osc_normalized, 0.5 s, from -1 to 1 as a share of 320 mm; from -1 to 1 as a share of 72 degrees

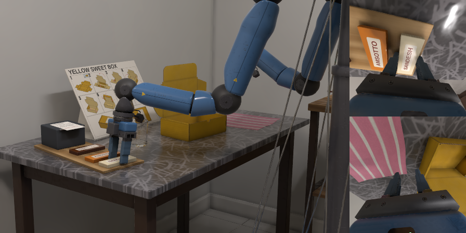R 539 -168 885, 26 18 -95, -31 94 10, 40. L 410 539 778, 0 17 -98, -100 0 0, 48. Base. Camera -893 1571 1271, 70 -69 -21, -70 -71 1

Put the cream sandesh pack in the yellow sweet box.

[0.000, 0.000, 0.000, 0.000, 0.000, 0.000, 0.15, 0.010, -0.072, 0.099, 0.005, -0.006, -0.048, 0.07, 0.000, 0.000, 0.000]
